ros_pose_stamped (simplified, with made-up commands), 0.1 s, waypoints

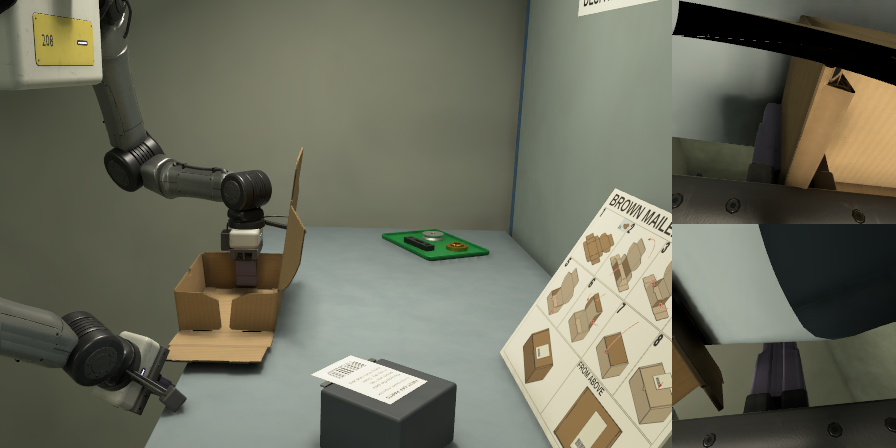R 260 -138 788, 34 69 -64, -28 -57 -77, 0. L 319 236 844, 0 0 -100, 5 -100 0, 9. Base. Camera 548 -1072 1253, -4 97 -22, 100 5 2
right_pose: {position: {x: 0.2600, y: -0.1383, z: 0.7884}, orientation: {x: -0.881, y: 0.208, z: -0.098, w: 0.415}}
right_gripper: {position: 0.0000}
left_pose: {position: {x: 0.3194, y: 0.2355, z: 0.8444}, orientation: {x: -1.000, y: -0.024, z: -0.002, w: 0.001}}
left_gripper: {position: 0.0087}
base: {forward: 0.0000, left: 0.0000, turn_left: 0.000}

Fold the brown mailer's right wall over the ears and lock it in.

right_pose: {position: {x: 0.2584, y: -0.1390, z: 0.7886}, orientation: {x: -0.882, y: 0.207, z: -0.098, w: 0.413}}
left_pose: {position: {x: 0.3172, y: 0.2347, z: 0.8380}, orientation: {x: -1.000, y: -0.028, z: 0.000, w: 0.004}}
left_gripper: {position: 0.0047}
